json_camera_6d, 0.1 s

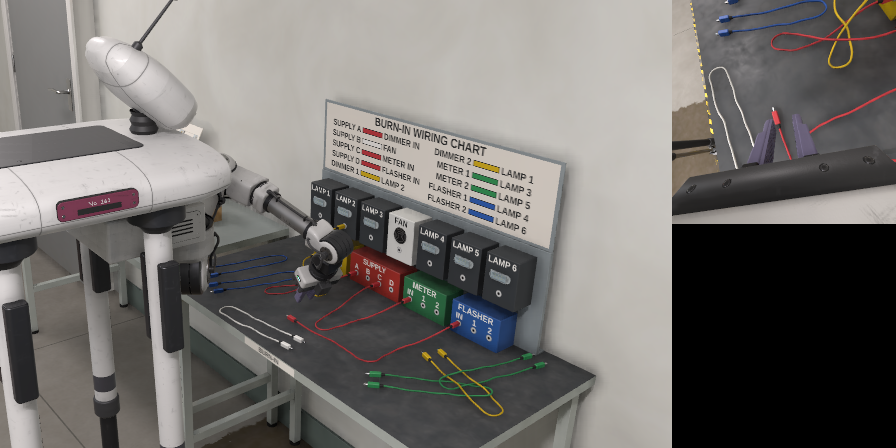R -79 182 1900, -35 57 74, 83 -17 53, 25. Camera 922, 4 -93 -35
{"arm": {"position": [-0.079, 0.182, 1.900], "rotation": [-0.429, -0.801, 0.417, 0.832, -0.171, 0.527], "gripper": 0.025}}

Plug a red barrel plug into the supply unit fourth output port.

{"arm": {"position": [-0.095, 0.202, 1.902], "rotation": [-0.502, -0.785, 0.364, 0.759, -0.198, 0.620], "gripper": 0.025}}
